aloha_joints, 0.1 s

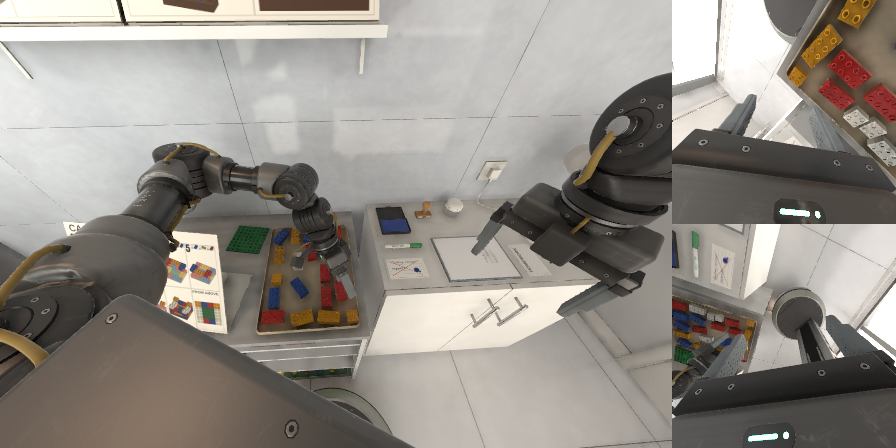R joints 135 24 -102 128 -68 36 -133, 381 -145 404, 0 0 -100, -51 -86 0, 110. L joints 79 40 -92 119 -60 6 126, 399 122 148, -19 -48 -86, 62 62 -48, 74. Torso joints 750. Base. Camera 124 32 686, 63 27 -73, 39 -92 0
[1.386, 0.698, -1.609, 2.082, -1.052, 0.100, 2.196, 0.67, 2.362, 0.420, -1.787, 2.238, -1.193, 0.635, -2.321, 1.00, 0.750, 0.000, 0.000, 0.000]

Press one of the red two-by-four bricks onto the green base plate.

[1.512, 0.546, -1.828, 2.049, -1.042, 0.011, 2.187, 0.67, 2.367, 0.421, -1.785, 2.235, -1.194, 0.642, -2.323, 1.00, 0.748, 0.000, 0.000, 0.000]
